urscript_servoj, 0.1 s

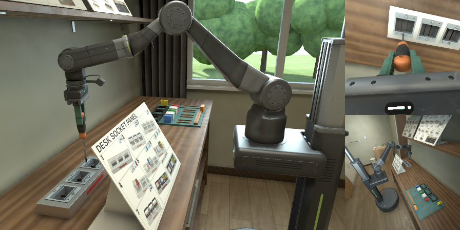R joints -19 61 42 0 77 4, 737 168 220, 0 0 -100, -27 96 0, 31. Torso joints 520. Base. Camera 216 979 541, 20 -93 -32, -98 -21 0
servoj([-0.3382, 1.0649, 0.7265, -0.0026, 1.3495, 0.0669])
rq_move(184)
set_torso([0.520])
set_base([0.000, 0.000, 0.0000])

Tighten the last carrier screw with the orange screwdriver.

servoj([-0.3380, 1.0656, 0.7305, -0.0028, 1.3455, 0.1038])
rq_move(205)
set_base([0.000, 0.000, 0.0001])
